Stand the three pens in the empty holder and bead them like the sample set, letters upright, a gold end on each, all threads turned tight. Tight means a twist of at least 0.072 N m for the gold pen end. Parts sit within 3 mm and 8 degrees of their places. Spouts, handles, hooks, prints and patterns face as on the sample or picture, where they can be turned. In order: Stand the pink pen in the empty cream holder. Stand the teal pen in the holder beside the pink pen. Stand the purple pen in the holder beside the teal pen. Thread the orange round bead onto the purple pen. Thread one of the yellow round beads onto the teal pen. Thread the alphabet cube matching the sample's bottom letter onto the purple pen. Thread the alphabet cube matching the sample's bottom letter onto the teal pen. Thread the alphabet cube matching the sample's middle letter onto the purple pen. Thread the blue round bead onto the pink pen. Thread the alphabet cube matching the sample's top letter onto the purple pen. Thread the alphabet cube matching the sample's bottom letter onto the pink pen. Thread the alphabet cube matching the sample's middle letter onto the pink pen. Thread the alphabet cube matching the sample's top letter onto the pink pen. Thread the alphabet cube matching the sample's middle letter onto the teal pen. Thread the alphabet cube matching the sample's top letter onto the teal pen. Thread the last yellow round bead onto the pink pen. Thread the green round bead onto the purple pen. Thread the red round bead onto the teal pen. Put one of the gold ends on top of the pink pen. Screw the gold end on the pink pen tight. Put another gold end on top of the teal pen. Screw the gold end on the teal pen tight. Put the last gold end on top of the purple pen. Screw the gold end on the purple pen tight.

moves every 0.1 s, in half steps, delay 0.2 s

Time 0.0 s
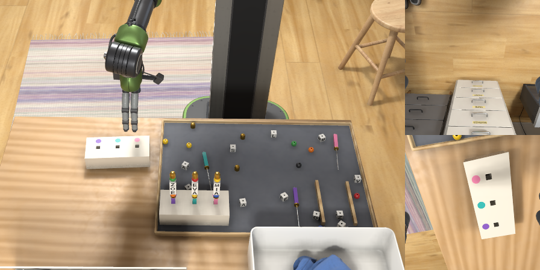C547 R461778541500600500495500400126t500425646i512574647m488574647e474692603 L689777572500600499505501600126t500575645i512426647m488426647e633708624

R498502502 L497500504498502500500
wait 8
R498504502t500501500i500499500m500499500
R503516507496498499500t500509500i500491500m500491500
R511532517493498496500t500512500i500488500m500488500
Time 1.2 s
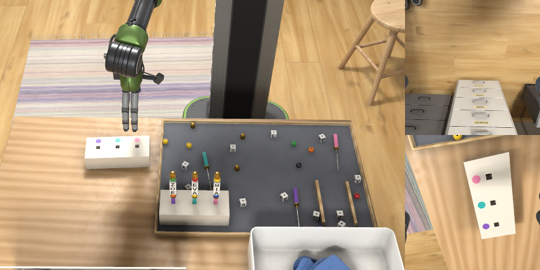C547 R461778541500600500495500400126t500425646i512574647m488574647e474692603 L689777572500600499506501600126t500575645i512426647m488426647e632708624

R526554534487496495500t500511500i500489500m500489500
R536570551481494494500t500510499i500490499m500490499
R546576571475490493500t500511500i500489500m500489500
R553570587473490492500t500511500i500489500m500489500
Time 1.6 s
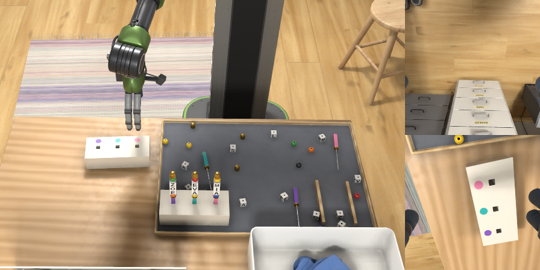C547 R463782544501600496497496400109t500436646i512562647m488562647e475698609 L689778572500600499506501600126t500575645i512426647m488426647e632708624

R555560599475490493500t500512500i500488500m500488500
R556552604477490493500t500511500i500489500m500489500
R556544606478492495500t500511500i500489500m500489500
R553542607480494496500t500511500i500488500m500488500
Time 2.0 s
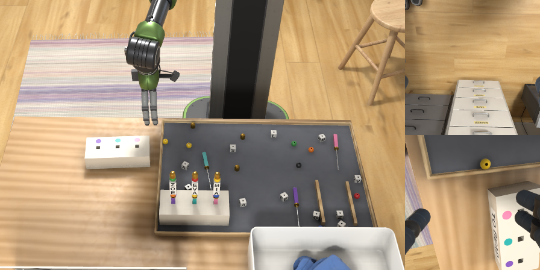C547 R473795558506598481502481402083t500449646i512550647m488550647e482716633 L689777572500600499506501600126t500575645i512426647m488426647e632708624

R551542609482496496500t500512500i500488500m500488500
R548544610484496499500t500512500i500488500m500488500
R545548609488498500500t500512500i500488500m500488500
R541552609492500500500t500503500i500499500m500499500
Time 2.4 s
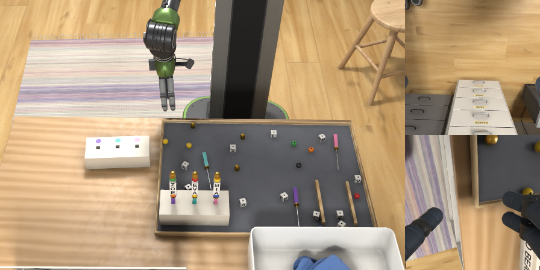C547 R484802577509595469506469405056t500462646i512536647m488536647e488724660 L689777572500600499506501600126t500575645i512426647m488426647e633708624

R533562605496502501500t500510497i500492498m500492498
R523570603500502502500t500504500i500496500m500496500
R516578599504504501500t500505500i500495500m500495500
R511582596508504502500t500500501i500499500m500499500
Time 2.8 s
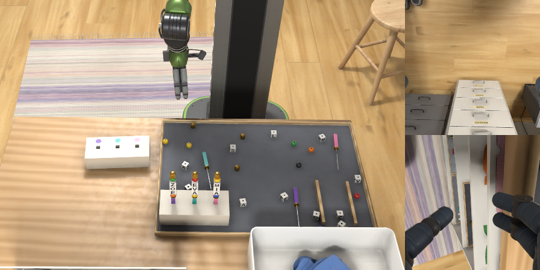C547 R492811596508593464506463407038t500472645i512528647m488528647e490724681 L689777572500600499506501600126t500575645i512426647m488426647e633708624

R507584595510506500500t500513496i500489497m500489497
R502584597512504500500t500501500i500498500m500498500
R500582596514506501500t500507498i500495499m500495499
R498580598516504503500t500494502i500503502m500503502
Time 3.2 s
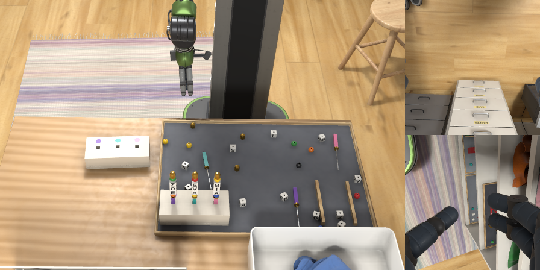C547 R495826614506594467504467406026t500478645i512522646m488522646e490723689 L689777572500600499506501600126t500575645i512426647m488426647e633708624

R496578599516506503500
R493576601518504502500i500503501m500503501
R493572603518506502500
R492568605518506502500
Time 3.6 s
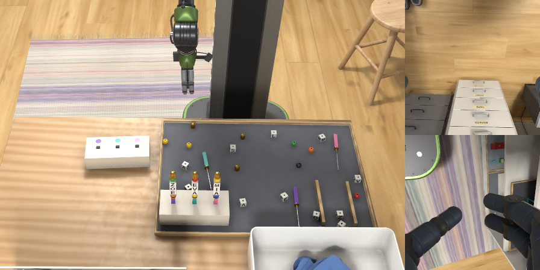C547 R496840631504597476502475403023t500479645i512520647m488520647e489723690 L689777572500600499506501600126t500575645i512426647m488426647e633708624

R492562609520506504500
R489556610520504504500
R490548608518504504500
R489542602518504504500
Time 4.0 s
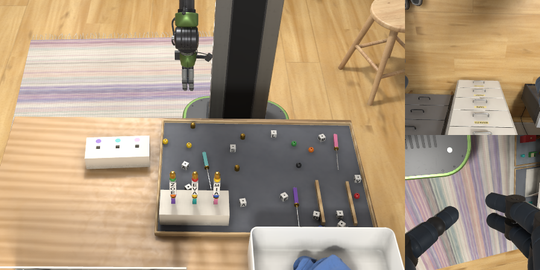C547 R496853651502599487498487401027t500477645i512522647m488522647e489724688 L689777572500600499506501600126t500575645i512426647m488426647e633708624

R489530581514504503500
R488520557510502502500
R489512532
hold
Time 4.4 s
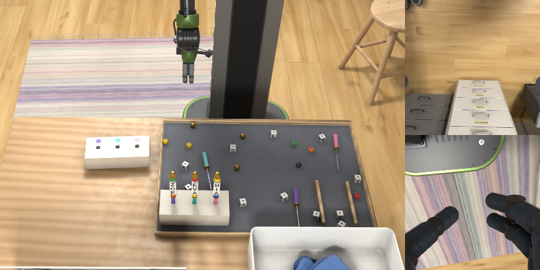C547 R496860670499600497496497400027t500477645i512522647m488522647e488724684 L689777572500600499506501600126t500575645i512426647m488426647e633708624

hold
hold
L487504493496494497500t500496500i500504500m500504500
L474512480493488496500t500488500i500512500m500512500
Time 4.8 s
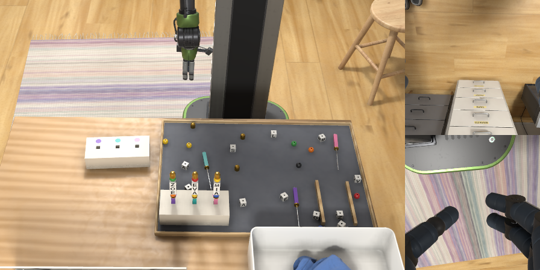C547 R496861674499600500496500400027t500477645i512522647m488522647e488724683 L689777572500600499506501600126t500575645i512426647m488426647e633708624

L455526462487480495500t500488500i500512500m500512500
L440536447480474496500t500489500i500511500m500511500
L427542440478468497500t500489500i500511500m500511500
L421542440478464497500t500489500i500511500m500511500
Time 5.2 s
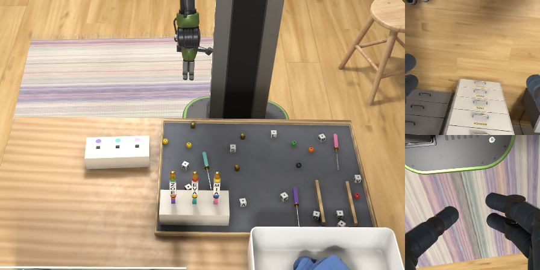C547 R496861674499600500496500400027t500477645i512522647m488522647e488724683 L684781567502600494497506600109t500564646i512438647m488438647e631708624

L417540448480460500500t500489500i500511500m500511500
L418534452482458500500t500489500i500511500m500511500
L421528459483456503500t500489500i500511500m500511500
L422522463487456503500t500489500i500511500m500511500
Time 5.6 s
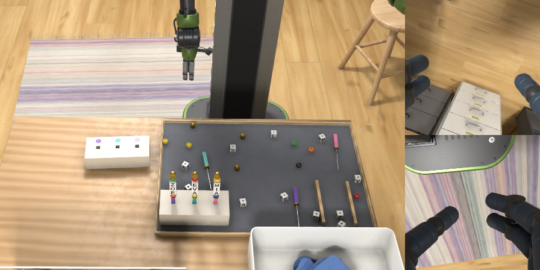C547 R496861674499600500496500400027t500477645i512522647m488522647e488724683 L670788556507598482475519595084t500551646i512450647m488450647e626709623

L425514468489456504500t500489500i500512500m500512500
L427506470491456504500t500489500i500512500m500512500
L428502475494456507500t500488500i500512500m500512500
L429496477496456507500t500488500i500512500m500512500
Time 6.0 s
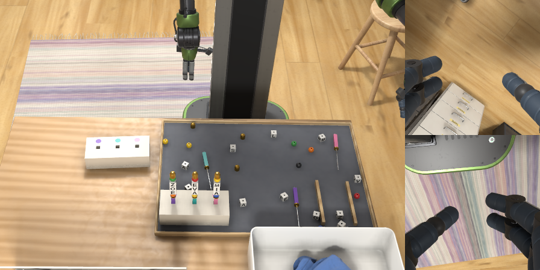C547 R496861674499600500496500400027t500477645i512522647m488522647e488724683 L657792549511597477449525582058t500538646i512463647m488463647e621711623

L431490479498456508500t500487500i500513500m500513500
L430484483498456508500t500495499i500504499m500504499
L428478485500456508500t500485494i500512496m500512496
L427472489502458511500t500495499i500504499m500504499
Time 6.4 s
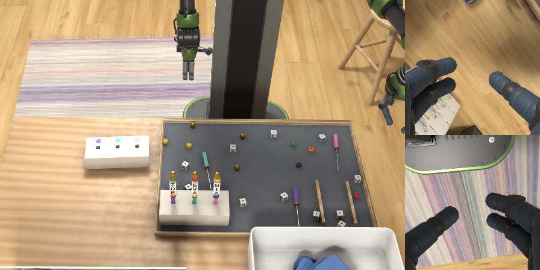C547 R496861674499600500496500400027t500477645i512522647m488522647e488724683 L644791544513597479428524565029t500524646i512477647m488477647e617712624

L424466490506458511500t500486495i500511497m500511497
L422462494507458514500t500504503i500499502m500499502
L416460499509458514500t500497500i500503500m500503500
L413460504511460515500t500507503i500495502m500495502
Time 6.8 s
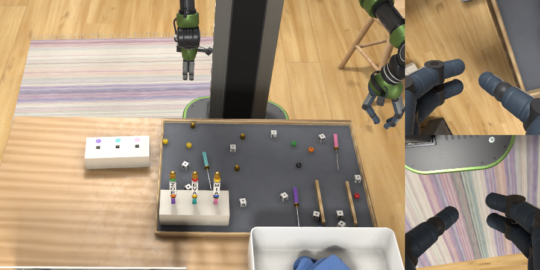C547 R496861674499600500496500400027t500477645i512522647m488522647e488724683 L631786542512598484412518543010t500513642i512486644m488486644e613714626

L412460508513462517500i500497501m500497501
L416460511513466517500
L430466512511474515500
L449476512510482510500
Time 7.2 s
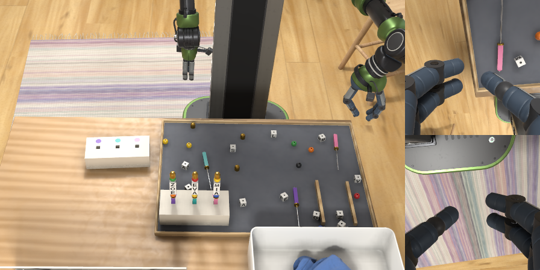C547 R496861674499600500496500400027t500477645i512522647m488522647e488724683 L616779543506600494402507520018t500518645i512483646m488483646e609715627

L472486508
L487494505504496503500
hold
hold
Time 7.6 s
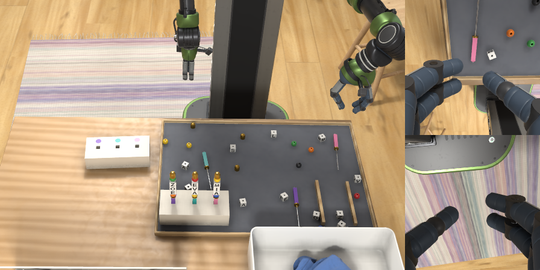C547 R496861674499600500496500400027t500477645i512522647m488522647e488724683 L607775544501600500401501510020t500519645i512482646m488482646e606716628

hold
hold
hold
L497502504
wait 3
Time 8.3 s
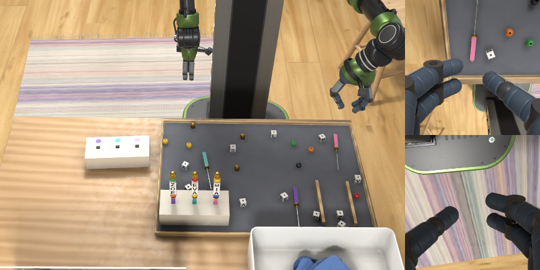C547 R496861674499600500496500400027t500477645i512522647m488522647e488724683 L607775545500600500400500510020t500519645i512482646m488482646e606716628

R488506498
R488512498e494508501 L498508502e511504494
R490526498e493522503 L498522502e511518494
R490544498e494538501 L498538502e511534494
R490558498e497548487 L498552502e511544494
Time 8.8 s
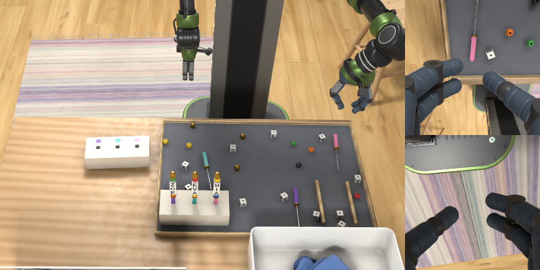C547 R495862674499600500496500400027t500477645i512522647m488522647e488724683 L607776545500600500400500510020t500519645i512482646m488482646e606716628

R490564498e500552480 L498558502e511546494
R490562498e500550482 L498558502e511546496
R490556498e497550495 L498552502e511546496
R490552498e495548505 L497548504e511546496
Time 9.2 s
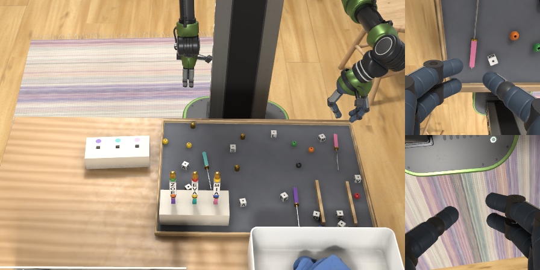C547 R496871674499600500496500400027t500477645i512522647m488522647e488732680 L607785545500600500400500510020t500519645i512482646m488482646e606724628

R490552498e495548505 L497546504e511546496
R490552500e495548505 L497546504e509546494
R490552498e495548505 L498546502e509544494
R490550498e494548509 L498546502e509544494
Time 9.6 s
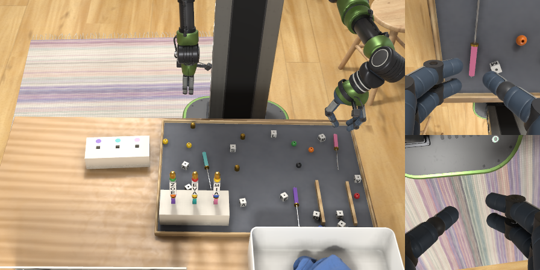C547 R495880674499600500496500400027t500477645i512522647m488522647e489741679 L607794545500600500400500510020t500519645i512482646m488482646e606733628

R492544498e490546527 L498540502e509544496
R492530498e487534534 L498524502e509536496
hold
hold
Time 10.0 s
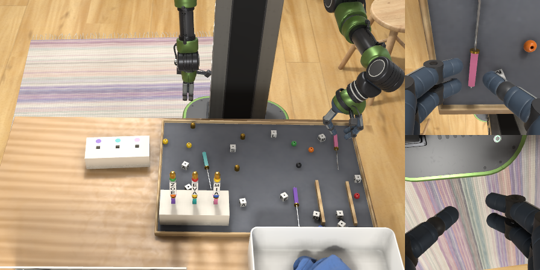C547 R496888674499600500496500400027t500477645i512522647m488522647e488750680 L607802545500600500400500510020t500519645i512482646m488482646e607741628

hold
hold
hold
L498504502
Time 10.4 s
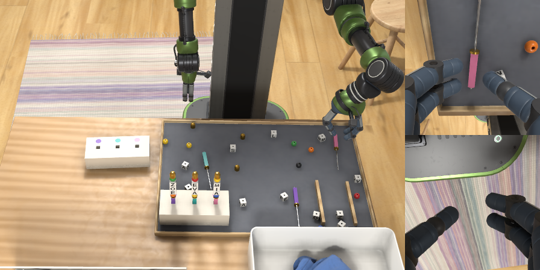C547 R496889674499600500496500400027t500477645i512522647m488522647e488752683 L607802545500600500400500510020t500519645i512482646m488482646e607744628

L497512504
L497524504
L495536503500498500500
L495544503
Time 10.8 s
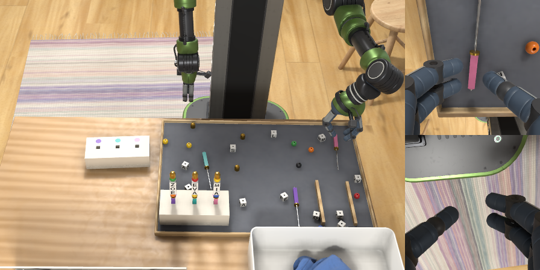C547 R496889674499600500496500400027t500477645i512522647m488522647e488752683 L607803545500600500400500510020t500519645i512482646m488482646e607744628

L495542503
L495536503
L498522502
hold
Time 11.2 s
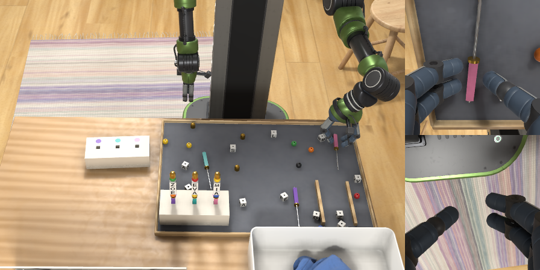C547 R496889674499600500496500400027t500477645i512522647m488522647e488752683 L607811545500600500400500509020t500519645i512482646m488482646e607744628

hold
L497500504
hold
hold
L498504502
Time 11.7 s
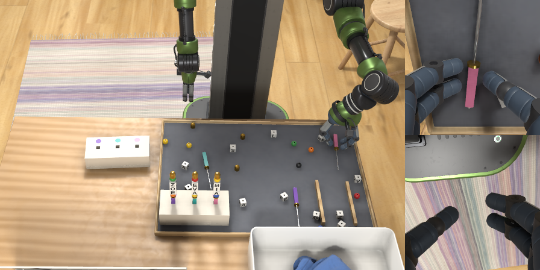C547 R496889674499600500496500400027t500477645i512522647m488522647e488752683 L607813545500600500400500509020t500519645i512482646m488482646e607743628

L498508502
L498510502
L498510502
L498510502
L497500504
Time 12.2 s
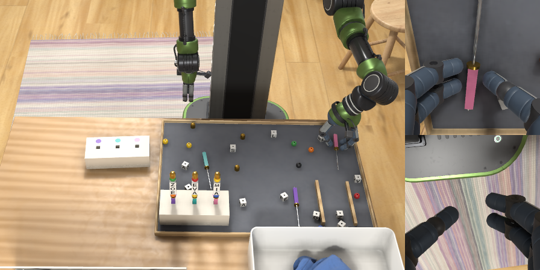C547 R496889674499600500496500400027t500477645i512522647m488522647e488752683 L606814545500600500400500509020t500519645i512482646m488482646e607743628

hold
hold
L498500502
Lt500501500
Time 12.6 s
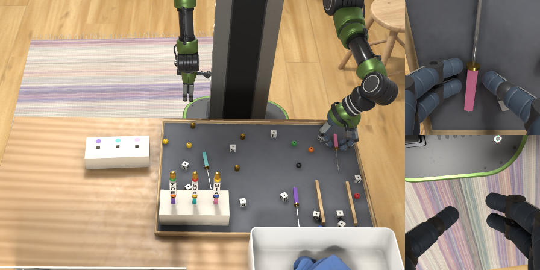C547 R496889674499600500496500400027t500477645i512522647m488522647e488752683 L606814545500600500400500509020t500519645i512482646m488482646e607743628

Lt500501501
hold
L500500502
L499500504t500499500i500501500m500501500
L499500504498502500500t500494500i500505500m500505500
hold
Lt500494500i500505500m500505500
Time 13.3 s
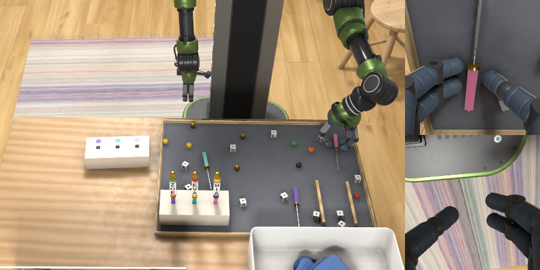C547 R496889674499600500496500400027t500477645i512522647m488522647e488752683 L606814545500600500400500509020t500520646i512482646m488482646e607743628

L498500502500500500500t500494500i500505500m500505500
Lt500494500i500505500m500505500
Lt500498499i500501500m500501500
Lt500494497i500504498m500504498
